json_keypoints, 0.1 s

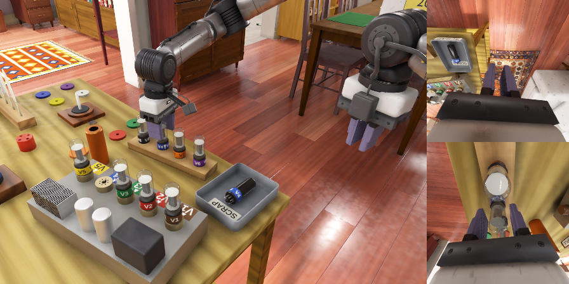R 428 -495 81, 0 0 -100, 96 28 0, 44. L 342 -42 222, 0 0 -100, 16 99 0, 14. Base. Camera 850 70 519, -61 -55 -57, -68 73 2
{"right": {"points": [428.1, -494.7, 200.5, 397.4, -503.7, 80.6, 458.6, -486.1, 80.5]}, "left": {"points": [341.9, -41.3, 342.1, 344.3, -25.2, 222.1, 338.9, -58.4, 222.2]}, "base": [0.0, 0.0, 0.000]}

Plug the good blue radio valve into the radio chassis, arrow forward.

{"right": {"points": [427.9, -494.5, 190.5, 397.4, -503.7, 70.5, 458.6, -486.0, 70.5]}, "left": {"points": [341.9, -41.6, 342.2, 344.4, -25.5, 222.1, 339.0, -58.7, 222.3]}, "base": [-0.1, 0.0, 0.000]}
